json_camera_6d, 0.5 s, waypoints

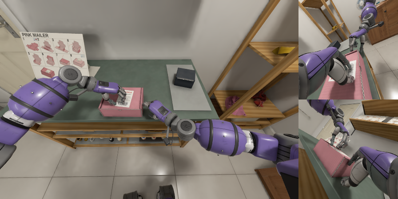R -11 56 552, -47 8 88, -51 -84 -19, 32, tips 15 15 125, 15 79 125, 6 43 74, -10 40 66. L -157 12 529, 19 62 76, -95 32 -3, 26, tips 15 -26 124, 21 -66 125, 4 -66 125, -12 -67 122. Base. Head -9 52. Camera 1267, 0 -62 -78
{"right": {"position": [-0.011, 0.056, 0.552], "rotation": [-0.723, 0.540, -0.431, -0.510, -0.838, -0.193], "gripper": 0.032, "thumb": [0.015, 0.015, 0.125], "index": [0.015, 0.079, 0.125], "middle": [0.006, 0.043, 0.074], "ring": [-0.010, 0.040, 0.066]}, "left": {"position": [-0.157, 0.012, 0.529], "rotation": [0.259, 0.718, -0.646, -0.947, 0.319, -0.026], "gripper": 0.026, "thumb": [0.015, -0.026, 0.124], "index": [0.021, -0.066, 0.125], "middle": [0.004, -0.066, 0.125], "ring": [-0.012, -0.067, 0.122]}, "base": [0.000, 0.000, 0.000], "head": [-0.149, 0.902]}

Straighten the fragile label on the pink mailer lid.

{"right": {"position": [-0.011, 0.055, 0.553], "rotation": [-0.729, 0.534, -0.428, -0.506, -0.842, -0.188], "gripper": 0.032, "thumb": [0.015, 0.015, 0.125], "index": [0.015, 0.079, 0.125], "middle": [0.006, 0.044, 0.074], "ring": [-0.010, 0.040, 0.066]}, "left": {"position": [-0.147, 0.019, 0.535], "rotation": [0.258, 0.712, -0.653, -0.948, 0.318, -0.028], "gripper": 0.012, "thumb": [0.018, -0.035, 0.123], "index": [0.021, -0.066, 0.126], "middle": [0.004, -0.066, 0.125], "ring": [-0.013, -0.067, 0.122]}, "base": [0.000, 0.000, 0.000], "head": [-0.149, 0.901]}
